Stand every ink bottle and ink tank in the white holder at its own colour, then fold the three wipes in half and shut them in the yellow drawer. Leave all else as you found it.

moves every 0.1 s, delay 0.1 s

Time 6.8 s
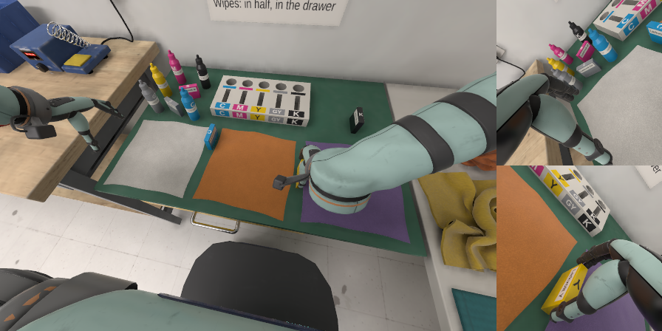C562 R532594295499600500520500598071t513498605i518580606m503583605e590510280 L414571311500600500484500401080t513510603i518411604m503410605e366546231 E510548

Rt500504500i500496500m500495500
Rt500505500i500495500m500495500
Rt500499500i500495500m500495500
Rt500502500i500499500m500499500
Rt500508501i500497501m500499500
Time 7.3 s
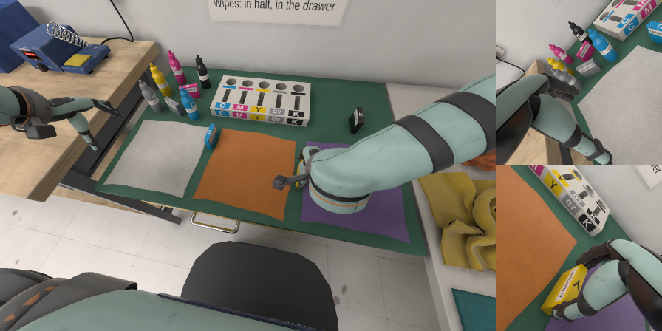C562 R532594295499600500520500598063t513501604i518575605m504576605e590510280 L414571311500600500484500401080t513510603i518411604m503410605e366546231 E510548

Rt500516501i500494501m500498500
Rt500516500i500492500m500496500
Rt500514500
Ri500491500
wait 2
R501489499
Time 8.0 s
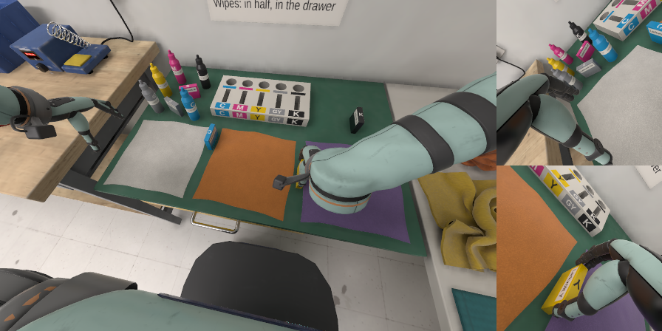C562 R532594295499600500520500598061t513503605i518576605m504576605e590510280 L414571311500600500484500401080t513510603i518411604m503410605e366546231 E510548

R500478500
R497472507
R495471516
R492475525
R489481531
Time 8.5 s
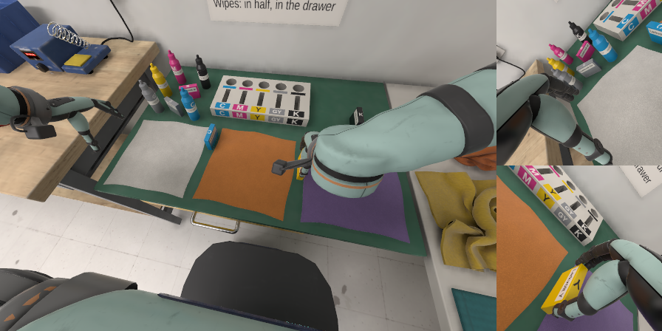C562 R531583298499600500520500598061t513503605i518576605m504576605e592503276 L414571311500600500484500401080t513510603i518411604m503410605e366546231 E510548

R488488534
R488492535
R488496535
R488498535
R488499535
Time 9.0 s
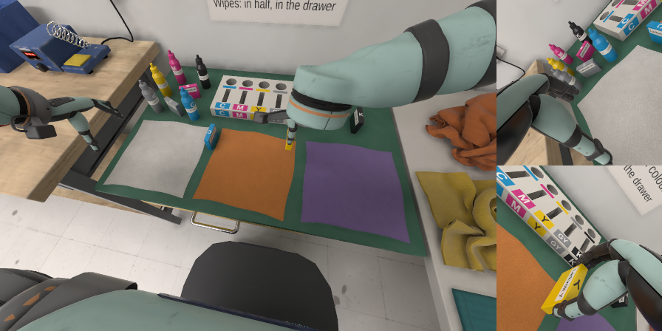C562 R523577317500600500520501598061t513503605i518576605m504576605e586504278 L414571311500600500484500401080t513510603i518411604m503410605e366546231 E510548

R487499535501499499500
R487499535
R487500535
R487500535
R488499536 L501498498
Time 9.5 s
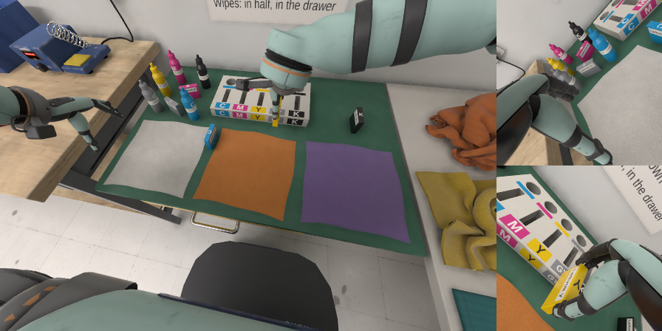C562 R516578338501600499519501598061t513503605i518576605m504576605e576509284 L414571311500600500484500401080t513510603i518411604m503410605e366546231 E510548

R488499536t501513500i499491500
R488501535
R489506534
R491511531
R494512522
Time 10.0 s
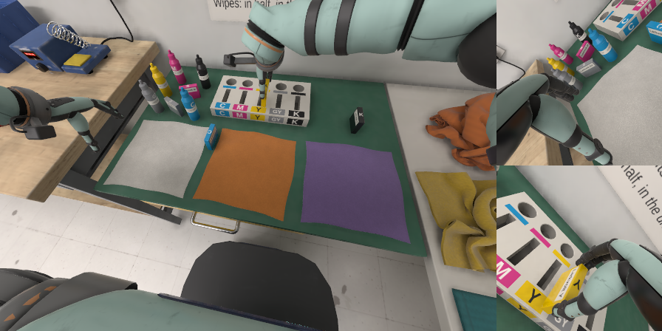C562 R509579358501600499519501598061t513503605i517576605m503576605e562517289 L414571311500600500484500401080t513510603i518411604m503410605e366546231 E510548

R497510513
R499505505
hold
hold
hold
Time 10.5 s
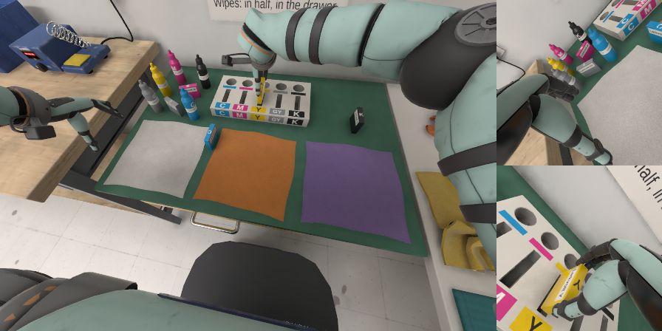C562 R506583365500600500519500598061t513503605i517576605m503576605e555524290 L414571311500600500484500401080t513510603i518411604m503410605e366546231 E510548

hold
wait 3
R501499498500500499500
R501501498500499498500
R501503498
R501504498501500499500
